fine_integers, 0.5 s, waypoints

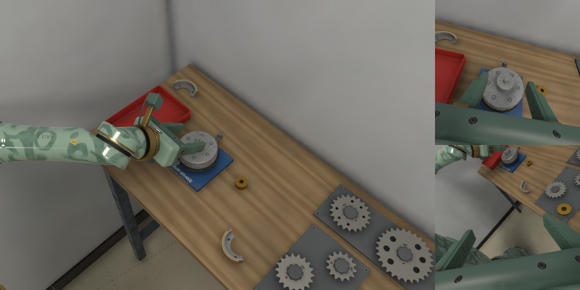R 391 -57 1081, 16 77 -62, 87 -41 -29, 110. L 576 412 940, 81 6 -59, 10 -99 4, 60. Camera 279 -40 1673, 37 44 -82, 79 -61 3
39115,-5705,108091,-20613,-11175,-7333,11000,57599,41245,93982,-27873,-1668,-14187,6031

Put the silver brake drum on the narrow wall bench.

39154,-5714,108074,-20613,-11180,-7332,11000,57504,41477,93266,-27671,-1108,-14304,6031
